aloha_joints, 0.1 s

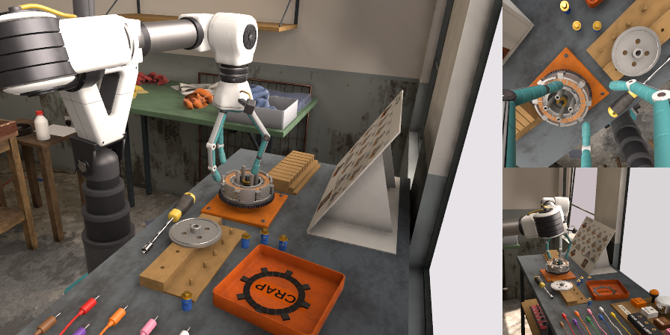R joints 110 41 -91 125 106 -89 -117, 478 -74 124, -2 5 -100, -93 -36 0, 87, tips 0 -50 200, 43 25 199, -43 25 200. Torso joints 292. Base. Camera 848 -803 482, -37 84 -40, 91 42 4
[1.924, 0.710, -1.581, 2.179, 1.851, -1.548, -2.036, 0.50, 0.000, -0.050, 0.200, 0.043, 0.025, 0.199, -0.043, 0.025, 0.200, 0.292, 0.000, 0.000, 0.000]

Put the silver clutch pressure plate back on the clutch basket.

[1.927, 0.895, -1.635, 2.269, 1.804, -1.561, -1.937, 0.62, 0.000, -0.062, 0.199, 0.053, 0.031, 0.199, -0.053, 0.031, 0.200, 0.291, 0.000, 0.000, 0.000]
